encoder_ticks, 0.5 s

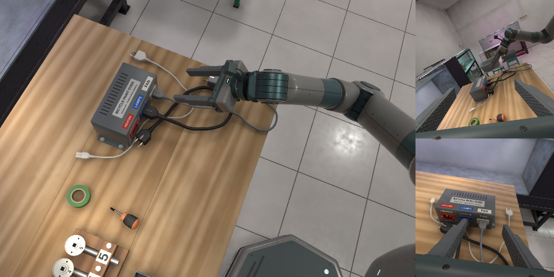R joints 30 41 -25 119 -153 74 32, 705 -293 173, 80 11 -59, 14 -99 0, 77. L joints 20 27 19 116 -80 88 -55, 552 243 306, 35 -92 -16, -91 -29 -31, 128. Torso joints 782. Camera 480 139 1073, 10 -34 -93, -87 -49 9
2384,2513,1764,3407,310,2893,2409,77,2277,2355,2263,3367,1142,3048,1419,128,782

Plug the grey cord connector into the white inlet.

done
